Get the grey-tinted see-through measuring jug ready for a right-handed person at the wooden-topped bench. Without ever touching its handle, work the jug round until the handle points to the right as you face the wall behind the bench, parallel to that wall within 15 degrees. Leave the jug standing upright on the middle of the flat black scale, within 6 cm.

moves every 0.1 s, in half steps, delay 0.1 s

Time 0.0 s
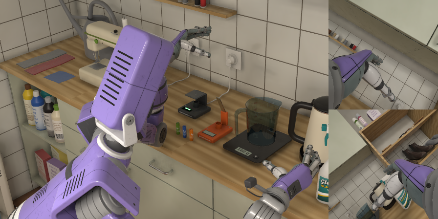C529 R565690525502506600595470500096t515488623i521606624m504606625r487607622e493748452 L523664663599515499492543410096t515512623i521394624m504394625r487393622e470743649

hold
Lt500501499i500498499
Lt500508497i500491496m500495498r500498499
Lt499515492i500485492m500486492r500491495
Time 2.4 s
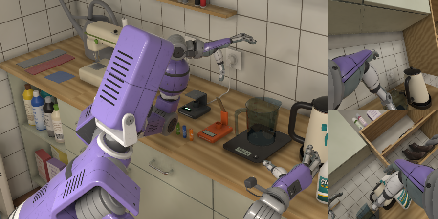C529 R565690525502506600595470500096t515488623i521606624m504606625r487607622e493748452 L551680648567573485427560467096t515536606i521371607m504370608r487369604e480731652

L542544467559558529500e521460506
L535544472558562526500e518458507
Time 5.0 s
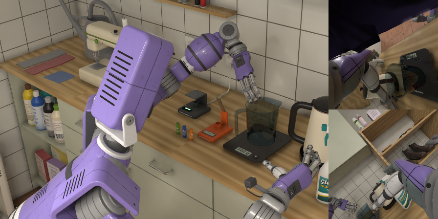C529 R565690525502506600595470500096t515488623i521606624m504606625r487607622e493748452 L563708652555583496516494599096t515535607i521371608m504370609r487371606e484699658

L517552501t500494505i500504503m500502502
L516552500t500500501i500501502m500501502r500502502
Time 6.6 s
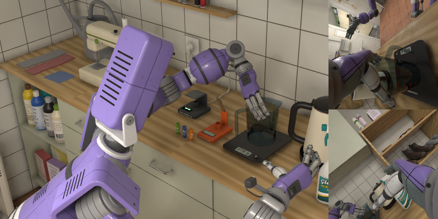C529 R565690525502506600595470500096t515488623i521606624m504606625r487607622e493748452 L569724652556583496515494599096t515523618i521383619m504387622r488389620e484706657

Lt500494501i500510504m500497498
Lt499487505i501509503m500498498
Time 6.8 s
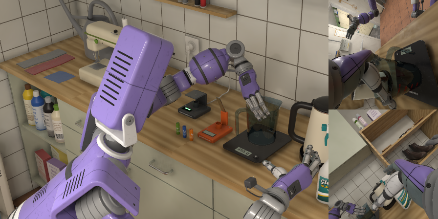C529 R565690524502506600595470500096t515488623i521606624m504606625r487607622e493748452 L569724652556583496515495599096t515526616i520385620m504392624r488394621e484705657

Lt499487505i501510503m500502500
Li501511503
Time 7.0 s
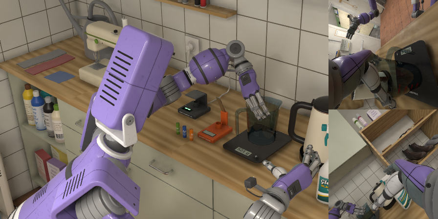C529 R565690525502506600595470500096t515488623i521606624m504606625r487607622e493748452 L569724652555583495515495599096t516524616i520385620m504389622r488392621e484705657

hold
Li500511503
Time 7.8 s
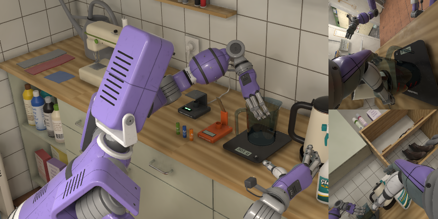C529 R565690525502506600595470500096t515488623i521606624m504606625r487607622e493748452 L569724652555583496515494599096t515518619i522389620m504389622r488392621e484705657

L499476502t498495501i499508503
hold
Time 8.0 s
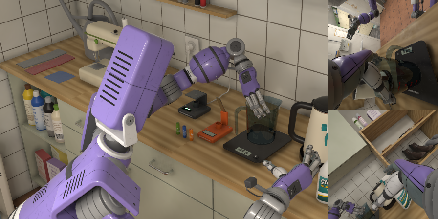C529 R565690525502506600595470500096t515488623i521606624m504606625r487607622e493748452 L569722652556583496515494599096t517518619i521386620m504390622r488392622e485704657

L500496500
Lt496495501
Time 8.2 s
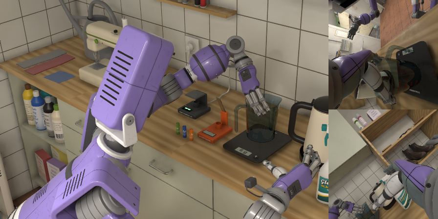C529 R565690525502506600595470500096t515488623i521606624m504606625r487607622e493748452 L569720652556583496515494599096t517518619i521388620m504390622r488392622e486704657

hold
L500498500502496501500
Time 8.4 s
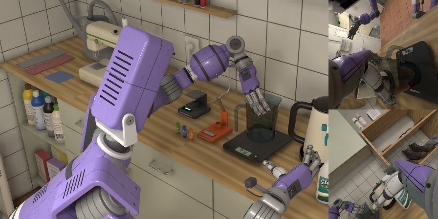C529 R565690525502506600595470500096t515488623i521606624m504606625r487607622e493748452 L569720652556583496515494599096t516518619i521388620m504390622r488392622e486704657

L501498498502488501500
L500500497500480500500
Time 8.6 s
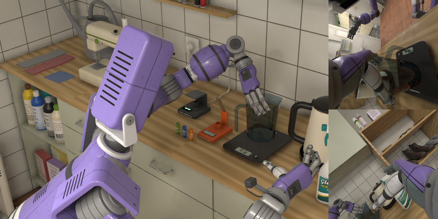C529 R565690525502506600595470500096t515488623i521606624m504606625r487607622e493748452 L569720652555583498513494599096t515518619i521388620m504390622r488392622e485704657

L498498496498474499500
L498498496500468500500
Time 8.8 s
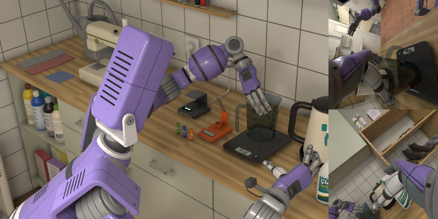C529 R565690525502506600595470500096t515488623i521606624m504606625r487607622e493748452 L569720652555583503505494600096t515518619i521388620m504390622r488392622e481705659

L498496493500464500500
L499496492500464500500e459494516
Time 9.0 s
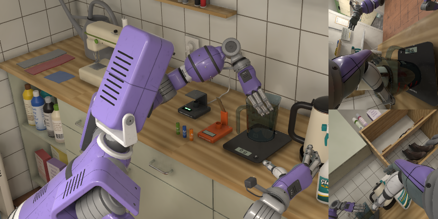C529 R565690525502506600595470500096t515488623i521606624m504606625r487607622e493748452 L569720652555583508495494600096t515518619i521388620m504390622r488392622e479705660

L499496492498464499500
L498498493498464499500
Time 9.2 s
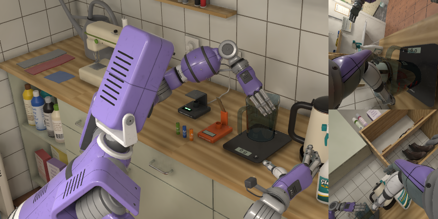C529 R565690525502506600595470500096t515488623i521606624m504606625r487607622e493748452 L568720651553583515482494598096t515518619i521388620m504390622r488392622e475704662

L496500492500464500500t498496501i500506502r500504501
L496498492500464500500
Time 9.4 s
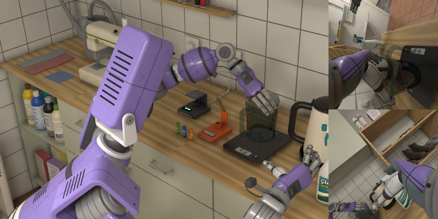C529 R565690525502506600595470500096t515488623i521606624m504606625r487607622e493747452 L568720651551583522468494595096t515518619i521388620m504390622r488392622e472704663

L499498492500462500500
L499498492500462500500
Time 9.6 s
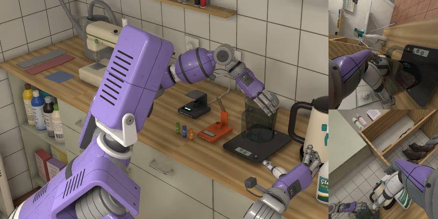C529 R565690525502506600595470500096t515488623i521606624m504606625r487607622e493748452 L568720650546583531453494588096t515519619i521389621m504390622r488393622e469703664

L499500492500464500500
L498498493500464500500
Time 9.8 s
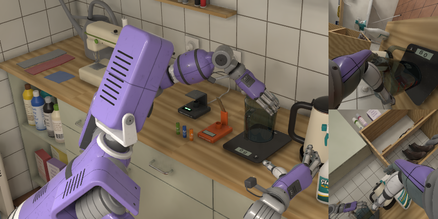C529 R565690525502506600595470500096t515488623i521606624m504606625r487607622e493748452 L568720650541583537441493580096t515519619i521389621m504390622r488393622e468703664

L498498493500462500500
L499500492501464498500
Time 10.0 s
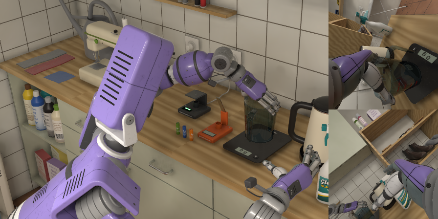C529 R565690525502506600595470500096t515488623i521606624m504606625r487607622e493748452 L567720649537583541433493574096t515519619i521389621m504390622r488393622e468703664

L500500490501464498500
L499500492500462500500
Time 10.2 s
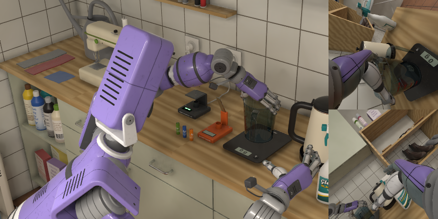C529 R565690525502506600595470500096t515488623i521606624m504606625r487607622e493747452 L567720649532583546424493564096t515519619i521389621m504390622r488393622e469703664

L499498494498462499500
L499498494498464499500e525498492
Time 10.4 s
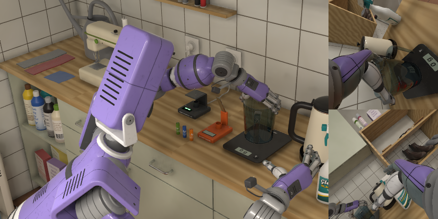C529 R565690525502506600595470500096t515488623i521606624m504606625r487607622e493747452 L567720648525583550415493553096t515519619i521389621m504390622r488393622e472704663

L502498494500464500500
L502498494500462500500
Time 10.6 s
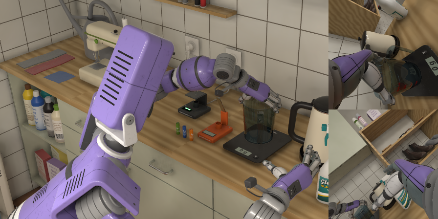C529 R565690525502506600595470500096t515488623i521606624m504606625r487607622e493748452 L566720648518583552409494541096t515519619i521389621m504390622r488393622e474704662

L501500496500462500500
L502500497502464501500
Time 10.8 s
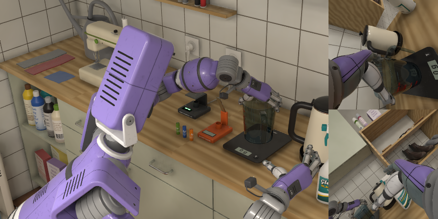C529 R565690525502506600595470500096t515488623i521606624m504606625r487607622e493748452 L566719647510583554404494527096t515519619i521389621m504390622r488393622e478704661

L502500497502462501500
L502502497501462498500
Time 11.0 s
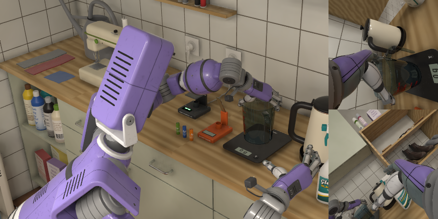C529 R565690525502506600595470500096t515488623i521606624m504606625r487607622e493748452 L566720647503583555401494514096t515519619i521389621m504390622r488393622e482705659

L504506498501464498500i499504502m500502500r501504501
L504508501500464500500
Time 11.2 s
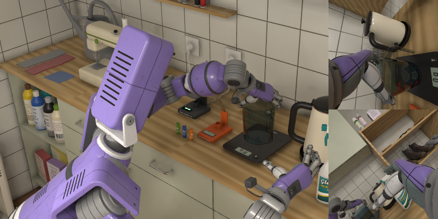C529 R565690525502506600595470500096t515488623i521606624m504606625r487607622e493748452 L566720647495583555400494500096t515519619i521389621m504390622r488393622e486705657

L506508499500464500500
L504508501502466501500
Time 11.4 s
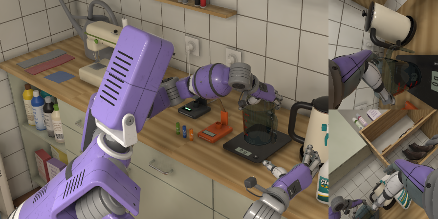C529 R565690525502506600595470500096t515488623i521606624m504606625r487607622e493748452 L566721647488583554401494486096t515519619i521388620m504390622r488393622e490706654

L504508501502468501500
L503504502500472500500
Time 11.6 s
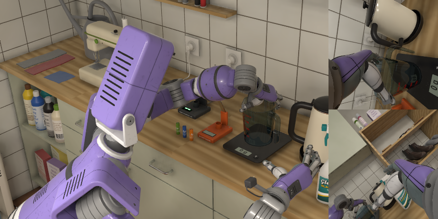C529 R565690525502506600595470500096t515488623i521606624m504606625r487607622e493748452 L567722647481583552404494473096t515519619i521387620m504390622r488393622e493707652

L502502501500478500500
L500504500502486501500
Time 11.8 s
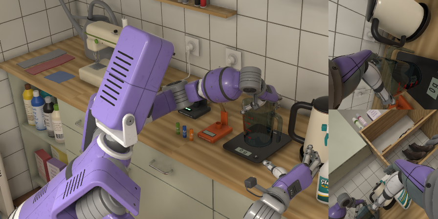C529 R565690525502506600595470500096t515488623i521606624m504606625r487607622e493748452 L567722647475583550407494463096t515519619i521387620m504390622r488393622e496707649

L501508498
L500508500
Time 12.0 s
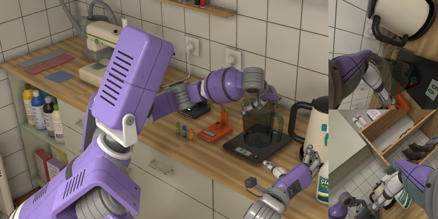C529 R565690525502506600595470500096t515488623i521606624m504606625r487607622e493748452 L567723647472583548410494457096t515519619i521387620m504390622r488393622e497707648

L500508500t497497501r500504501
hold
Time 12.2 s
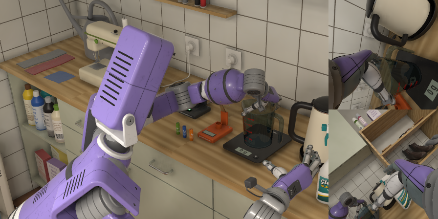C529 R565690525502506600595470500096t515488623i521606624m504606625r487607622e493748452 L567724647471583548410494457096t515519619i521387620m504390622r488393622e497708648

L500502500
hold
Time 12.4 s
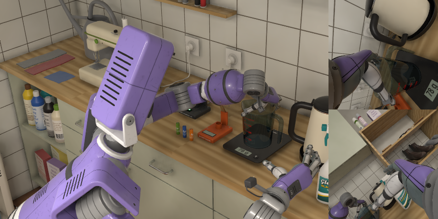C529 R565690525502506600595470500096t515488623i521606624m504606625r487607622e493748452 L567724647471583548410494457096t514519619i521388620m504390622r488393622e497708648

hold
L500502500t501498501i500502501m500501500r500502501
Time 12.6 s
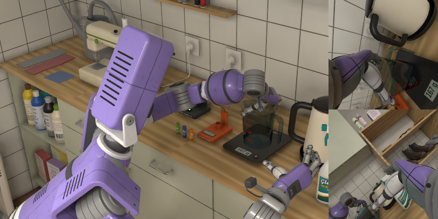C529 R565690525502506600595470500096t515488623i521606624m504606625r487607622e493748452 L567724647471583548410494457096t514520619i521388620m504390622r488393622e497708648

Lt501500500i500500501m501500500r501500500
Lt500501499i500499499m500499499r500499499
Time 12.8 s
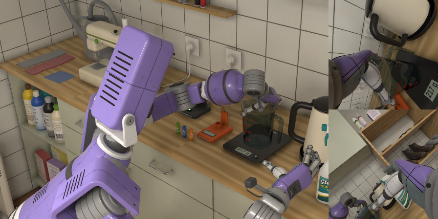C529 R565690525502506600595470500096t515488623i521606624m504606625r487607622e493748452 L567724647471583548410494457096t514520619i521387620m504390622r487393622e497708648

Lt500501499i500500499m500498499r500498499
Lt501502499i500500499m500497498r500497499
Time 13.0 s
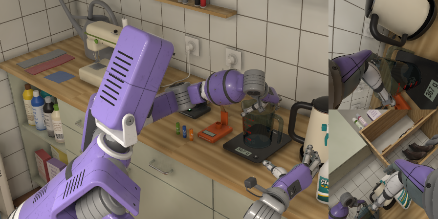C529 R565690525502506600595470500096t515488623i521606624m504606625r487607622e493748452 L567724647471583548410494457096t514521618i521386620m504390621r488392621e497708648

Lt500503499i500497498m500497498r500497498
Lt501509494i500492494m500490494r500493495
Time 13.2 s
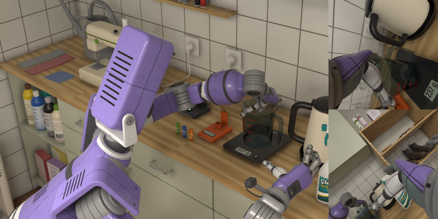C529 R565690525502506600595470500096t515488623i521606624m504606625r487607622e493748452 L567725647471583548410494457096t515522617i521385619m504388620r488390620e497708648

Lt498507495i500492494m500489494r500489492
hold
